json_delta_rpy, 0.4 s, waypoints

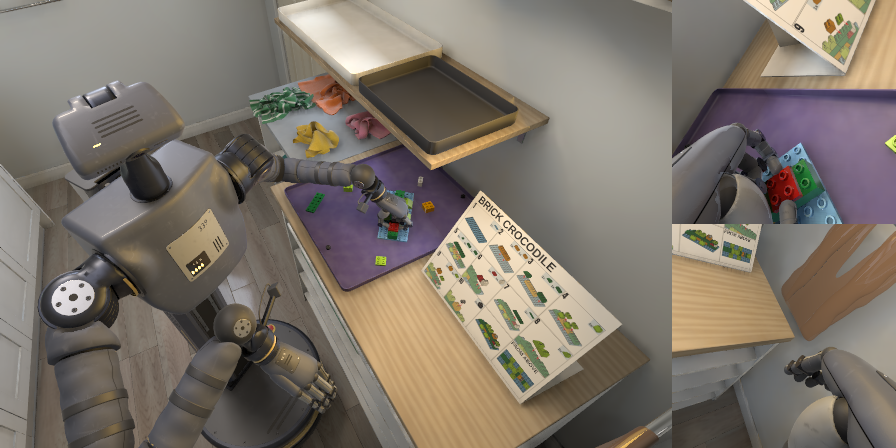R 417 -77 173, 0 0 -100, 99 15 0, 96, tips 15 -12 123, 21 106 124, 4 106 125, -13 107 122, -28 104 102. L 338 500 24, -2 -1 -100, -95 -31 2, 16, tips 17 -25 106, 18 -68 107, 6 -45 62, -10 -43 55, -22 -42 51. Base. Camera 676 -266 976, -40 54 -74, 85 53 -7

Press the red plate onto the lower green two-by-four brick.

{"right": {"position": {"x": 2.1, "y": 2.1, "z": 0.4}, "rotation": {"roll": -0.1, "pitch": 0.1, "yaw": 0.0}}, "left": {"position": {"x": -1.1, "y": 0.1, "z": -8.6}, "rotation": {"roll": 0.0, "pitch": -0.8, "yaw": 0.0}, "grip": 0.01, "thumb": {"thumb_x": 2.2, "thumb_y": -22.0, "thumb_z": -9.1}, "index": {"index_x": 4.4, "index_y": 21.1, "index_z": -10.8}, "middle": {"middle_x": 0.0, "middle_y": -0.1, "middle_z": 0.8}, "ring": {"ring_x": -0.1, "ring_y": -0.3, "ring_z": -0.2}, "little": {"little_x": 0.4, "little_y": 0.0, "little_z": 0.0}}, "base": {"forward": 0.1, "left": 0.1, "turn_left": 0.0}}
